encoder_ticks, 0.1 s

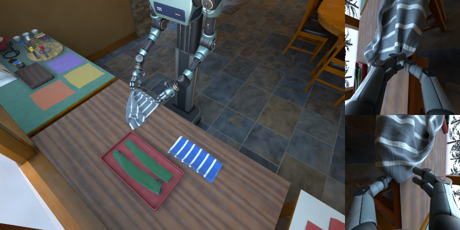R joints -27 1 86 65 -22 -62, 367 -163 785, 70 34 -63, 67 0 74, 42, tips 0 -30 145, 12 29 146, -12 29 146. L joints -26 -7 89 54 -33 -57, 366 85 804, 62 -47 -62, -71 1 -71, 0, tips 0 4 145, 12 -1 146, -12 -1 147. Torso joints 873. Base. Camera 983 690 1724, -49 -38 -78, -61 79 0
1737,2056,3022,2784,1797,1343,42,0,-30,145,12,29,146,-12,29,146,1747,1973,3056,2668,1676,1400,0,0,4,145,12,-1,146,-12,-1,147,873,0,0,2048

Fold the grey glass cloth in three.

1730,2057,3037,2770,1794,1359,35,0,-24,144,12,24,145,-12,24,145,1747,1973,3056,2668,1676,1399,0,0,-17,133,12,15,138,-12,14,138,873,0,0,2048
